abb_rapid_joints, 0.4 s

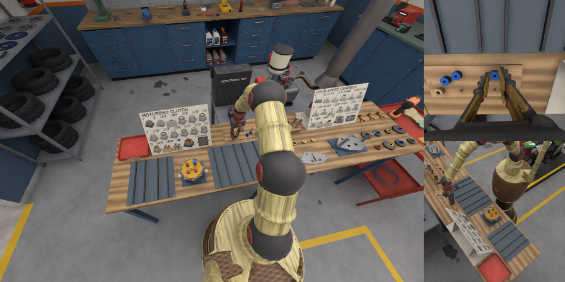R joints 11 35 33 75 0 37 -12, 660 -119 20, 0 0 -100, -2 100 0, 21. Torso joints 321. Base. Camera 50 176 926, 55 -11 -83, -20 -98 0
MoveAbsJ [10.8,35.0,33.1,74.6,0.1,36.9,-12.0], vmax, fine, tool0;
g_MoveTo 21.3;
Set_torso [321.3];
Set_base [0.0,0.0,0.0];

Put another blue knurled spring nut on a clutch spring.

MoveAbsJ [10.8,34.2,32.9,75.1,0.1,37.5,-12.0], vmax, fine, tool0;
g_MoveTo 12.4;
